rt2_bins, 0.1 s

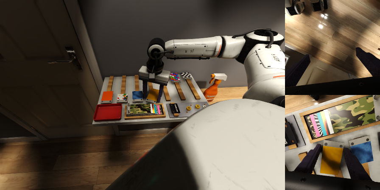R 406 -353 25, 0 0 -100, 87 48 0, 64. L 405 245 254, 0 0 -100, 0 100 0, 128. Base. Head -40 46. Camera 131 -52 461, 53 -45 -72, -65 -76 0

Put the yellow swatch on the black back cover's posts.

0 128 128 128 128 128 128 166 128 128 128 128 128 128 0 128 128 128 128 128
